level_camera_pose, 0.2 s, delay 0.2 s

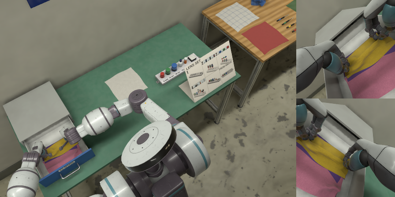R -603 1678 745, 0 100 0, -66 0 75, 0, tips 23 62 150, 30 80 154, 6 55 152. L -757 1679 645, 0 100 0, 40 0 -92, 0, tips 20 -47 154, 30 -63 155, 6 -59 154. Base. Camera 1742, -4 85 53, 100 5 0
R349920436500600500434500575000t500500500i500500500m500500500 L311920411500600500540500408000t500500500i500500500m500500500 B500500500

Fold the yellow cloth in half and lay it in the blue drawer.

Rt499508497i500494498m500499499 Lt503476491i498514495m501504498
